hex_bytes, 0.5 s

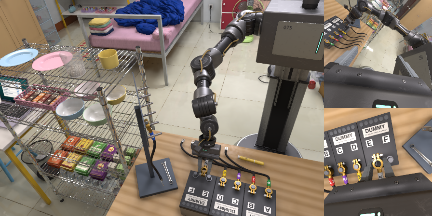R 89 868 613, -13 92 -37, -94 0 34, 28. L 580 464 764, -80 50 32, 15 -36 92, 110. Camera 1001, -7 64 77, 99 11 0

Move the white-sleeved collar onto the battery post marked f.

7A898C8C67F07FB7F8FF07FF7FF7FE8018007FF000
